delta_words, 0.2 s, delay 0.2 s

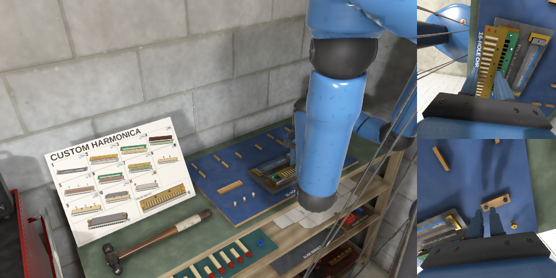R 389 693 1106, 0 100 0, 95 0 33, 18. L 291 660 906, 0 100 1, -52 -1 85, 37. Base. Camera 757, -2 51 86, 100 5 0

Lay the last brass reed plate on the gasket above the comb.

L left 10 down 8 away 16 close 4 B500500500
